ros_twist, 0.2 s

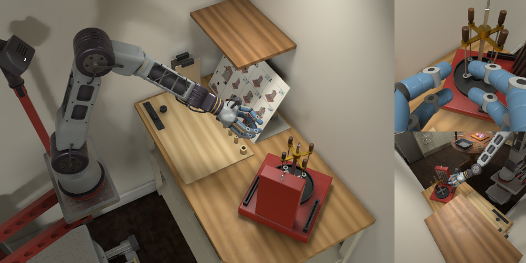R 903 -229 293, 66 -54 -52, -65 -76 -2, 18, tips 18 -17 146, 18 17 147, -18 17 147, -18 -17 146. Base. Camera 336 -1010 1421, 26 59 -77, 89 -45 -5

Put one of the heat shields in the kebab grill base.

twist: {linear: {x: -0.065, y: 0.225, z: -0.048}, angular: {x: -0.07, y: -0.16, z: 0.27}}
gripper: {position: 0.018}
thumb: {thumb_x: 0.000, thumb_y: 0.000, thumb_z: 0.000}
index: {index_x: 0.000, index_y: 0.000, index_z: 0.000}
middle: {middle_x: 0.000, middle_y: 0.000, middle_z: 0.000}
ring: {ring_x: 0.000, ring_y: 0.000, ring_z: 0.000}
cmd_vel: {linear: {x: 0.000, y: 0.000}, angular: {z: 0.00}}
